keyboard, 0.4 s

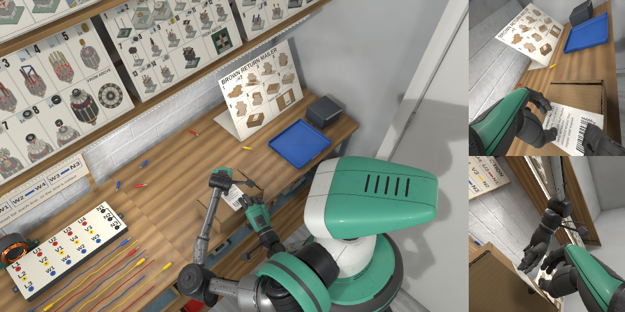R 55 1298 791, -31 43 85, -31 -89 33, 13, tips 15 32 125, 24 61 125, 6 60 125, -10 41 66, -22 39 59. L -11 1319 870, 0 100 2, -5 2 -100, 35, tips 15 -21 124, 24 -71 125, 6 -72 125, -10 -41 66, -21 -39 60. Base. Camera 1410, 1 79 61, 100 -1 0

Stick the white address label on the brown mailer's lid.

R> d2 r1 w3 x1 L> x11 thumb 0 -7 -1 index 0 5 -1 middle 0 7 -3 ring 0 0 -3 little 0 0 -3
